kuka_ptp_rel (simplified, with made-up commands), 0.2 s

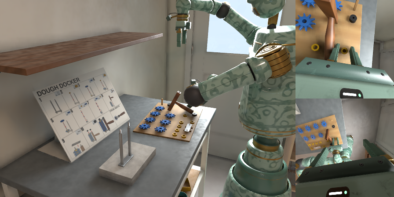R joints 134 23 -107 80 -95 116 -165, 495 -120 361, 0 0 -100, 0 -100 0, 110. L joints 69 13 -99 115 60 -120 -40, 416 -9 27, 64 -3 -76, -7 -100 -2, 32. Torso joints 339. Base. Camera 179 1216 552, 34 -87 -36, -93 -36 -1

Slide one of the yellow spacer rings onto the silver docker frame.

R: PTP_REL {A1 -0.04, A2 -0.04, A3 -0.03, A4 -0.12, A5 0.00, A6 0.01, A7 -0.09}
L: PTP_REL {A1 -0.17, A2 0.02, A3 -0.28, A4 -0.35, A5 -0.59, A6 0.60, A7 -0.24}
